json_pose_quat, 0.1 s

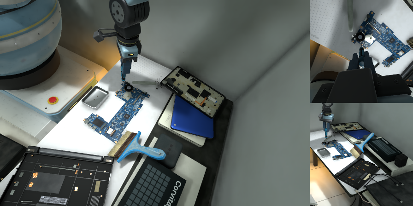R 570 55 140, -2 -2 -100, 71 -70 0, 17. Camera 796 -333 595, -11 56 -82, 89 43 17
{"arm": {"position": [0.570, 0.055, 0.140], "rotation": [0.005, 0.922, 0.386, -0.015], "gripper": 0.017}}

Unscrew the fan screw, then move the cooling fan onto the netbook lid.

{"arm": {"position": [0.568, 0.057, 0.137], "rotation": [0.006, 0.844, 0.536, -0.009], "gripper": 0.000}}
